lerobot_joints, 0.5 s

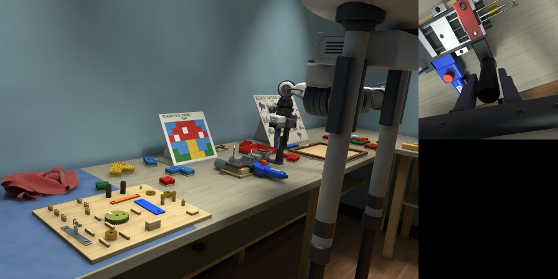R joints 103 90 -89 133 -89 91 36, 524 -211 114, 0 0 -100, -11 -99 0, 35. Torso joints 611. Base. Camera -254 925 397, 71 -68 -20, -68 -73 7
{"j1.pos": 102.9, "j2.pos": 90.3, "j3.pos": -89.1, "j4.pos": 132.5, "j5.pos": -89.0, "j6.pos": 90.5, "j7.pos": 35.7, "grip.pos": 32, "t1.pos": 610.9, "forward.pos": 0.0, "left.pos": 0.0, "turn_left.pos": 0.0}

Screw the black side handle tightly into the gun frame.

{"j1.pos": 102.9, "j2.pos": 90.0, "j3.pos": -88.9, "j4.pos": 132.5, "j5.pos": -89.0, "j6.pos": 90.8, "j7.pos": -28.3, "grip.pos": 32, "t1.pos": 610.7, "forward.pos": 0.0, "left.pos": 0.0, "turn_left.pos": 0.0}
